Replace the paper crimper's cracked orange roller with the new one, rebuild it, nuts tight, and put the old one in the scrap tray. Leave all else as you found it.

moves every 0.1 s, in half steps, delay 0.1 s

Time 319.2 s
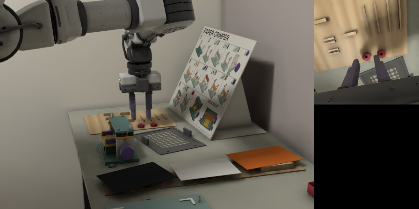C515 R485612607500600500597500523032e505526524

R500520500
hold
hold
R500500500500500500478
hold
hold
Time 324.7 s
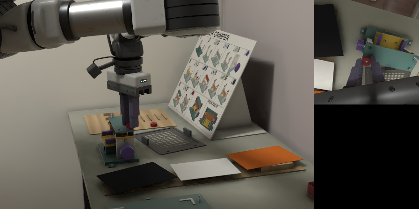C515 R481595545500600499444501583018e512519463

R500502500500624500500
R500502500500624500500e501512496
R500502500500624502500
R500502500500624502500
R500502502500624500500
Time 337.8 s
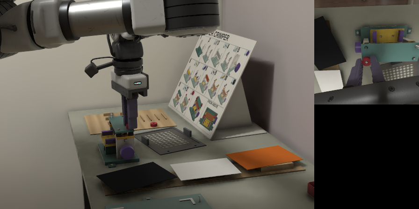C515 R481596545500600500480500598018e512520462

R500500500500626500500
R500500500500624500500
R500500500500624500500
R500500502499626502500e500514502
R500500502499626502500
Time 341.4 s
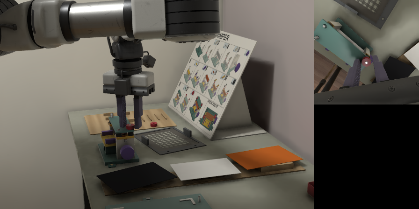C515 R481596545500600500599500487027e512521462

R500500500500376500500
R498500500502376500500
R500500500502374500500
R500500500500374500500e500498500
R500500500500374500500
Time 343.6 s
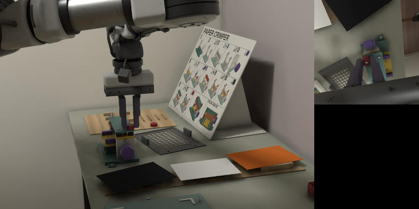C515 R481596545500600500402500480018e512515463

R500500500500622500500
R500500500500624500500
R500500500498626500500
R500500500498626500500
R500500500500626500500e501512496
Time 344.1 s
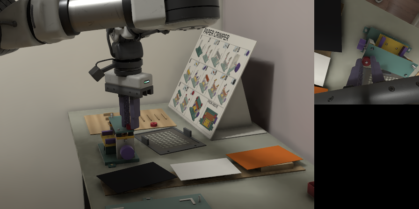C515 R481596545500600500439500580018e512516463

R500500500500624500500
R500500500500624500500
R500500500500624500500
R500500500500626502500
R500500502500626502500e500514500
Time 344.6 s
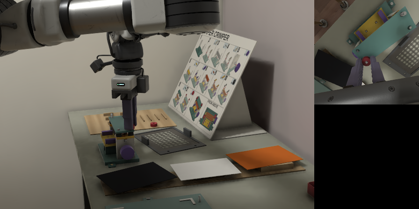C515 R481596545500600500545500589018e512518462

R500500502500626500500
R500500502500626500500
R500500502500624502500
R500500502500624502500
R500500502500626502500
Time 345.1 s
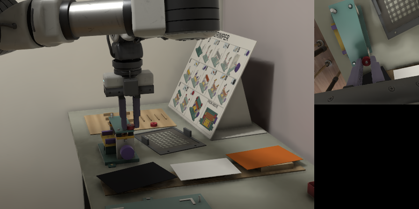C515 R481596545500600500600500499018e512521462

R500500502500626502500e500516498
R500500502500626502500
R502500501500626502500
R502502501500626502500
R502502501500624502500
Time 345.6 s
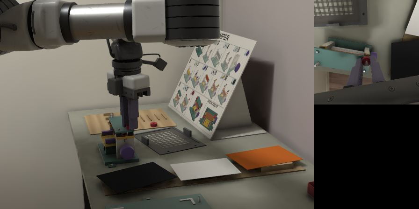C515 R480596545500600500542500409018e512524462

R502502501500624502500e499520496
R502502501500626502510
R502502501500626500500
R502502500500618500500
R502502500500576502500
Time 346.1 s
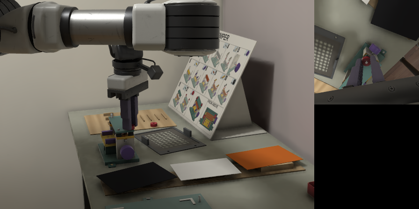C515 R481597545501600500437500422028e512528461

R500500500500530502500
hold
hold
hold
hold
R500500498500450498500
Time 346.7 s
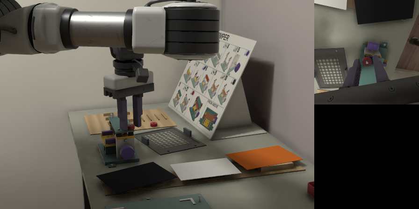C515 R481597545500600500421500439028e512528461

R500500500500400498500e502492500
R500500500500376500500
R500500500500376500500
R500500500502376500500
R500498500502374500500
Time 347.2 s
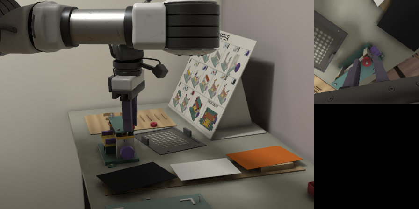C515 R481597545500600500498500400028e512525461

R500500500500374500500
R500500500500376500500
R500500500500376500500
R500500500502374500500
R500500500502374500500e499496502
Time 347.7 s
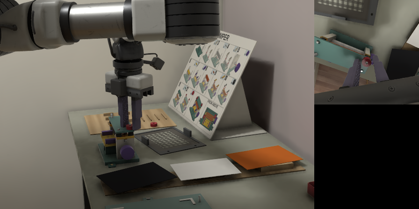C515 R481597545500600500589500455028e512521462

R500500500500376500500
R500500500500376500500
R500500500502374500500
R500500500502374500500
R500500500500374500500
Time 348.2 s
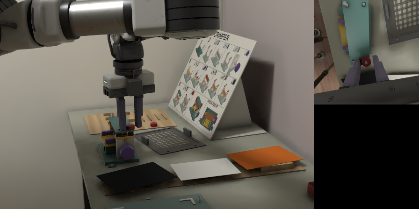C515 R481597545500600500579500561028e512519462

R500500500500376498500
R500500500501376498500e499496502
R500500500500374500500
R500500500500374500500
R500498502500376500500
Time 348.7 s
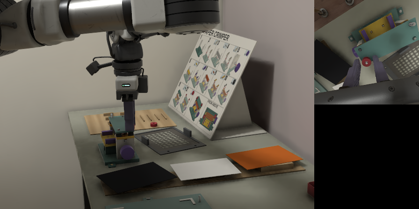C515 R481597545500600500480500598028e512517463

R500500500500376500500
R500500500500374500500
R500500500500374500481
R500500500500374500500
R500500500500384500500
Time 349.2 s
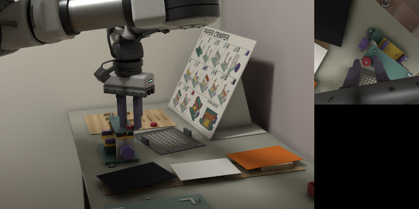C515 R481597545500600500406500535028e512515463

R500500500502426500500
R502500500501470498500
hold
hold
hold
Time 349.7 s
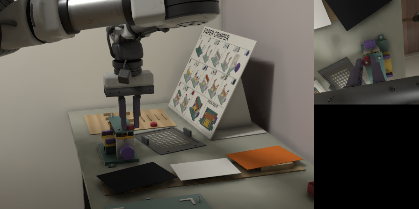C515 R481597545500600500402500480019e512515463

hold
R502500500500546500500
R502500500498594500500e501506498
R502500500498616500500
R500500500498618500500
R500500500498618500500e502510500
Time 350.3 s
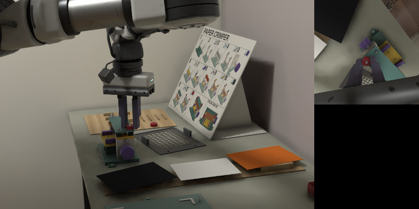C515 R481597545500600500413500550019e512515463

R500500500500618500500
R500500500500616500500
R500500500500616500500
R500500500500616500500
R500500500500616502500
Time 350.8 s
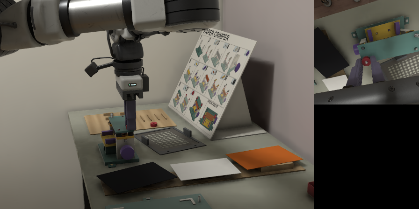C515 R481597545500600500490500599019e512517463

R498500500500616502500e501514496
R498500500500616502500
R499500502500616502500
R500500502500616502500
R500500502500616502500
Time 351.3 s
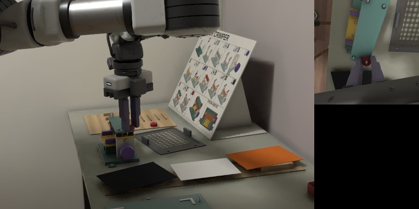C515 R481597545500600500586500551019e512519462

R500500502500616502500
R500500502500616502500e500516498
R500500502500616502500
R500500502500616502500
R500500502500616502500
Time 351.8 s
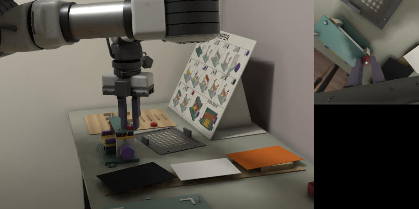C515 R481597545501600500592499461019e512522462

R502500501500618502500e500516498
R502498501500618502500
R502498501502616501500
R502498501502616500500
R502498501500616500500
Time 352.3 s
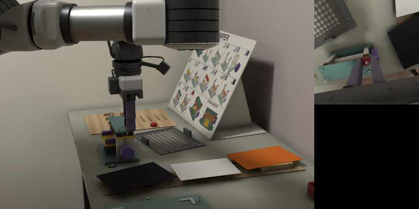C515 R480597545500600500502500400019e512525462

R502498501500616500500
R504498501500616500500
R504498499500610500500e499518494
R504498499500572500500
hold
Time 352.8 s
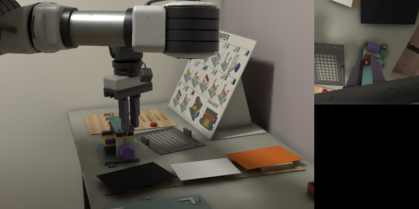C515 R480597545500600500424500435019e512528461

hold
hold
R500500500
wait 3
R500500500500500500510
R500500500500500500509
hold
hold
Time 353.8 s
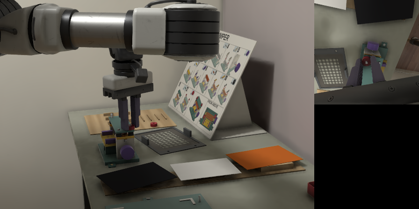C515 R480597545500600500421500439019e512529461

hold
hold
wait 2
R502500500500454500500
R502498500500408500500
R502498500500386500500
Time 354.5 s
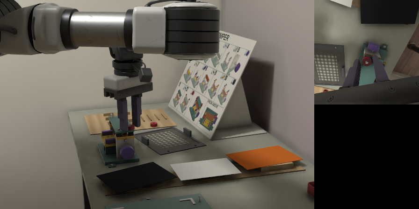C515 R481597545500600500435500424028e512528461

R500500500500384500500
R500500500502384500500
R500500500502384500500
R500500500502384500500
R500500500500384498500
